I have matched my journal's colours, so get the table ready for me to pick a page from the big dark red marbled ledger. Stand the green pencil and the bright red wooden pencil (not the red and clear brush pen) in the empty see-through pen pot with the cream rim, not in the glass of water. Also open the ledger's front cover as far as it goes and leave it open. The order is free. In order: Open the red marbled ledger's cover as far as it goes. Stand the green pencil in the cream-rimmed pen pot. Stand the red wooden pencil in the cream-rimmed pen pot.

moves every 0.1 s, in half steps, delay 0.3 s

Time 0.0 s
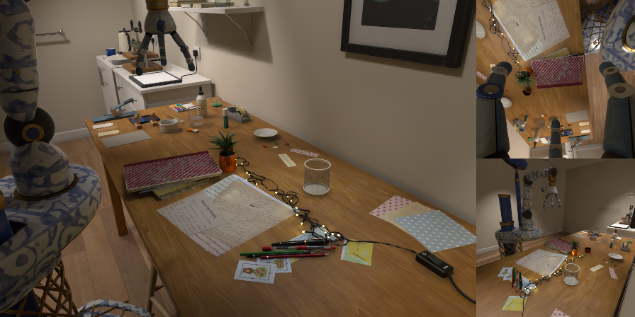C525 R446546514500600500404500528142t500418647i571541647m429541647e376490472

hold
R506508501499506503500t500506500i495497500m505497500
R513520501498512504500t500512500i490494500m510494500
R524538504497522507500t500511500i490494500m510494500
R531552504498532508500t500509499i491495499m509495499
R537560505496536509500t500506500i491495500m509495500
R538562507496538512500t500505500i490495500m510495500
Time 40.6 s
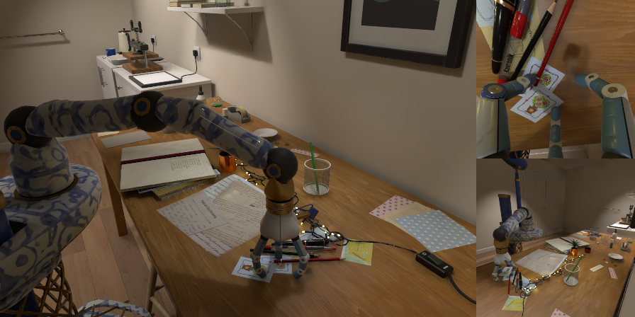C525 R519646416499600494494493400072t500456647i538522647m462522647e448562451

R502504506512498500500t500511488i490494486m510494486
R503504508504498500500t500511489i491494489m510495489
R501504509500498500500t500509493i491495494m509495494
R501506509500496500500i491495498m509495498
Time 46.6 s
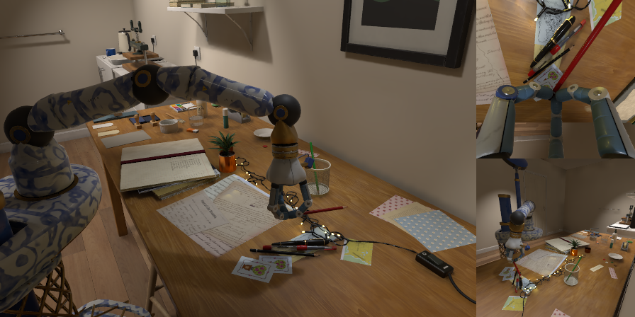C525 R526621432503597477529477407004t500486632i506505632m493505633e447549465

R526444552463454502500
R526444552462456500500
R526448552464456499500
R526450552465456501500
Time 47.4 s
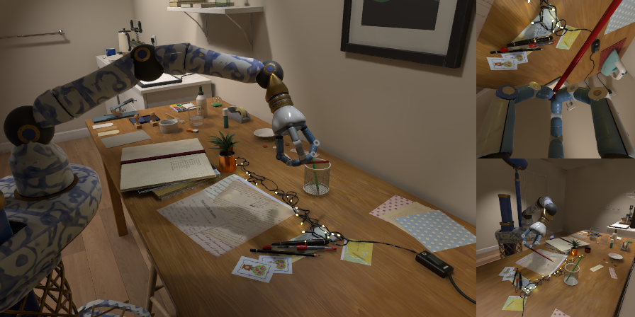C525 R538597453532574441575442468004t500486632i506505632m493505633e439541493

R528466551464456499500
R529472553464456499500
R527474554465456501500t500504498i497496497m504496496
R527478554463454502500
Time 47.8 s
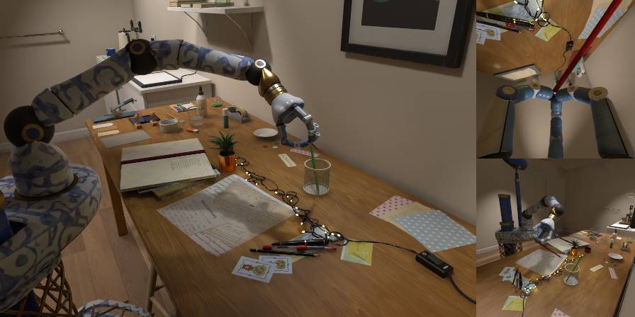C525 R546587466556555438578440517004t500486632i506505632m493505633e431538506

R530484554464454499500
R531492556464454499500
R531496556464454499500
R531498556465456501500
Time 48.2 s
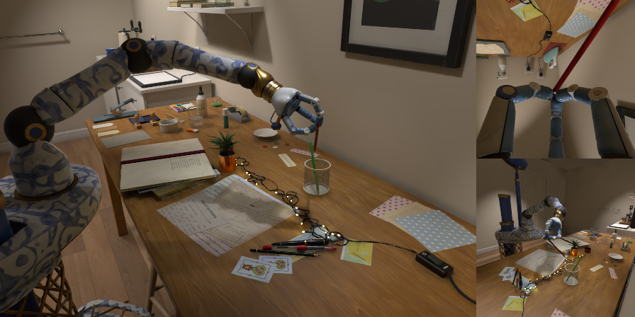C525 R552582476573542446568449553004t500486632i506505632m493505633e427538512

R531502556465456501500
R534502557464454499500
R532502553467454500500
R525500543474464500500
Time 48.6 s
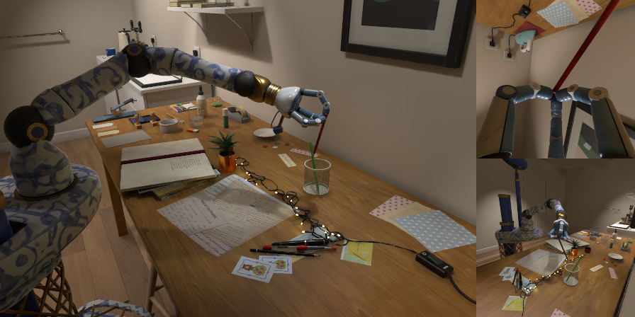C525 R560581491590529466542471586004t500486632i506505632m493505633e425545519

R518500529483476499500
R510500515490486499500t500505497i495495496m505495495
hold
hold
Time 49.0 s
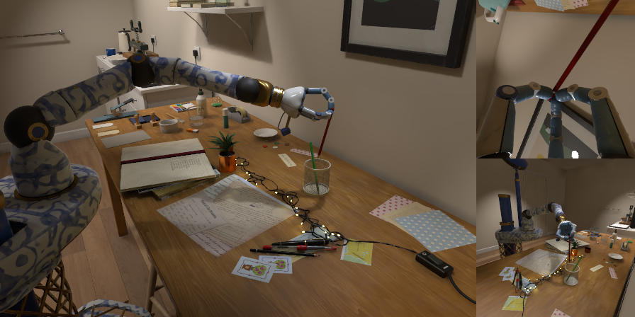C525 R566581501596524485517490598004t500486632i506505632m493505633e426552521

Rt500504498i497496497m504496496
hold
R500500500
R500510500
R496528500
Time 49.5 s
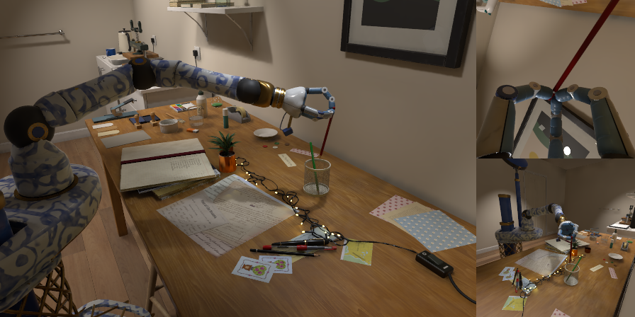C525 R566581502596524488515492599004t500486632i506505632m493505633e427553521

R491550501t500505497i495495496m505495495
R488572500
R487584501
R485586502t500503498i497497497m504497496
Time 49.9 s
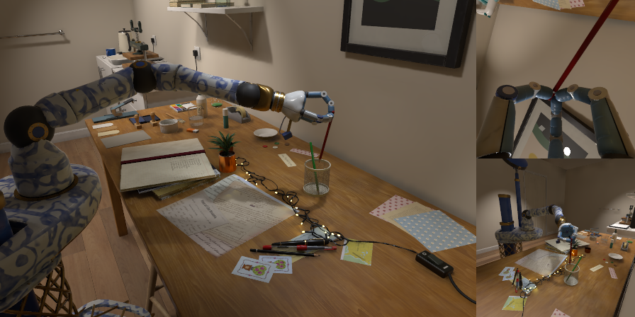C525 R565585502596524488515492599004t500486632i506505632m493505633e426555522

R487574501
R490558499
R492540498
R496524500
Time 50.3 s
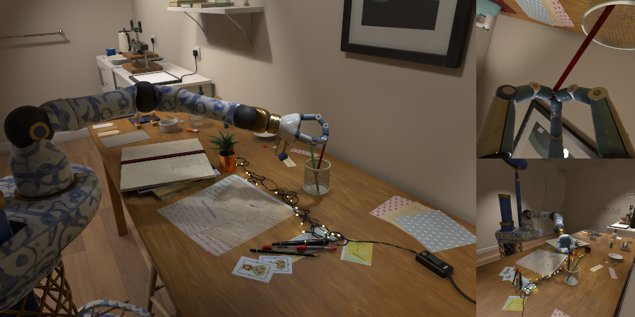C525 R562605502596524487515492599004t500486632i506505632m493505633e424576527

R498514501
hold
Rt500504498i497496497m505496496
Rt500505498i496496497
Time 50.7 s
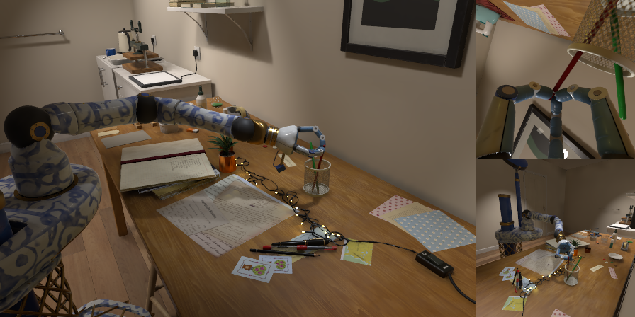C525 R561611502596523487515492599004t500486632i506505632m493505632e423582528

Rt500505497i495495496m506495495
Ri497496497m505496496
Rt500501499i503499499m499499498
Rt500496500i509503501m493503500
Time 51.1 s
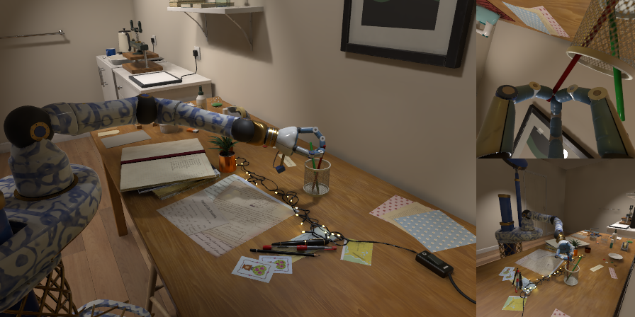C525 R561611502596524487515492599004t500486632i506505631m493505632e423582528

Rt500495500i511504501m491504500
Rt500495501i509504502m491505501
Rm495503501
Rt500499500i502501500
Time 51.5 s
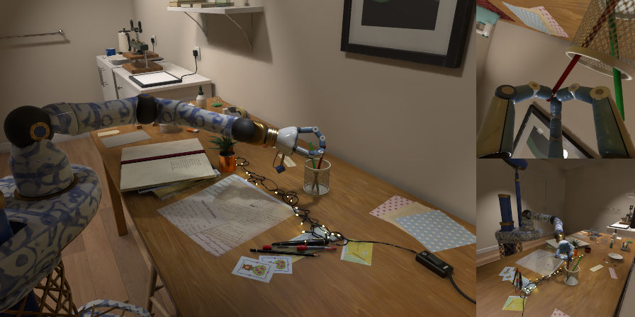C525 R561611502596524487515492599010t500484632i510506631m490506632e423582528

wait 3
R493482500t500497500i502501500m498501500
R487460501t500492500i507504500m493504500
R472438504t500487501i511507501m488507501
R454422506t500486506i515509508m485508508
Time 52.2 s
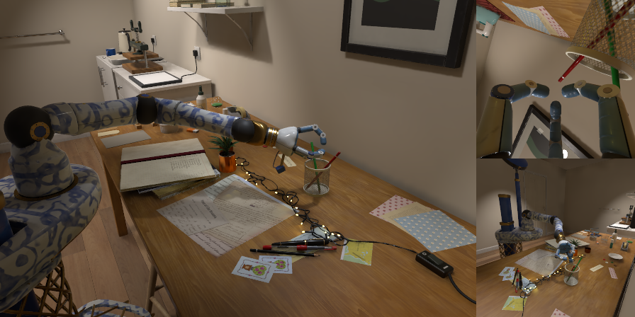C525 R561611502596524487515492599023t500481632i517509632m483510633e422581528

R428418510t500484513i512507512m486508512
R410422512i509505510m490506510
R408420512i506503506
R415416512
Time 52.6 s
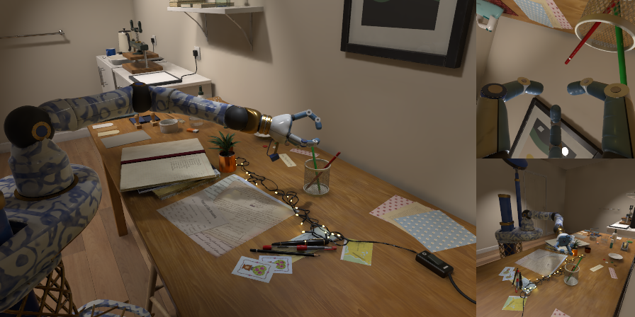C525 R555599503596523488515492599046t500468634i527515635m473516635e418571533

R434430509t500498500
R456450505t500500499
R479474501t500500499
hold
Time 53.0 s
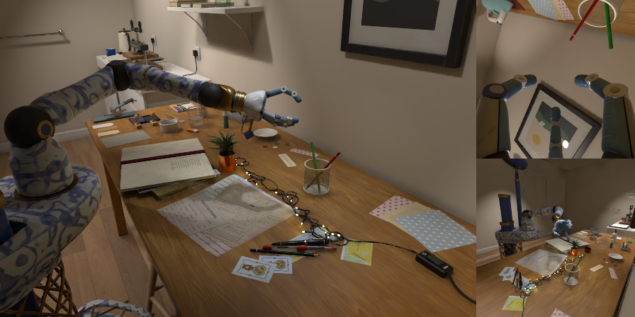C525 R536581505596524488514492599069t500458646i537521645m463522645e400555541

R500498500
hold
hold
hold
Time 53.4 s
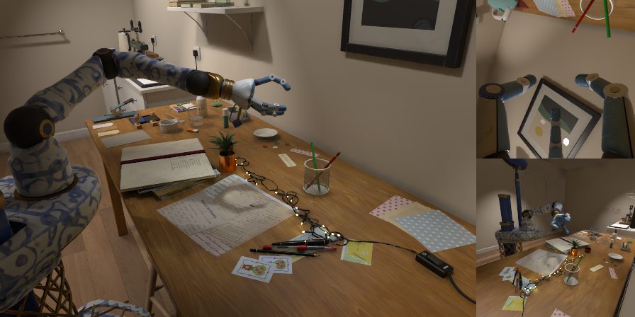C525 R530575506596524488515492599070t500457645i538521645m463522645e394548541

hold
R500500500
hold
hold
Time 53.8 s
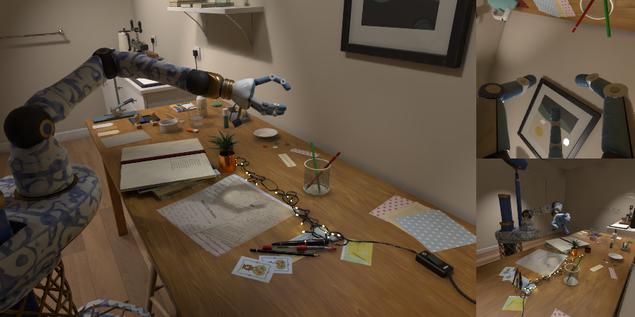C525 R530575506596524488515492599070t500457645i538521645m463522645e394548541

hold
hold
hold
hold
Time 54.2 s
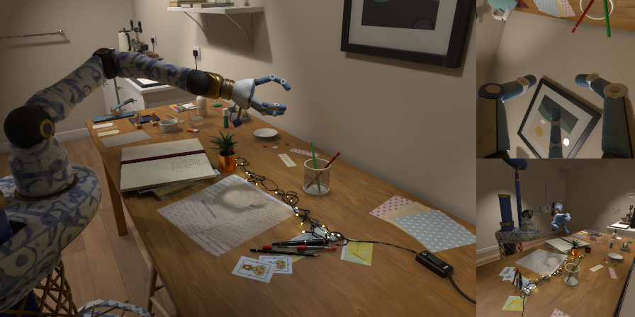C525 R530575506596524487515492599070t500457645i538521645m463522645e394548541

done
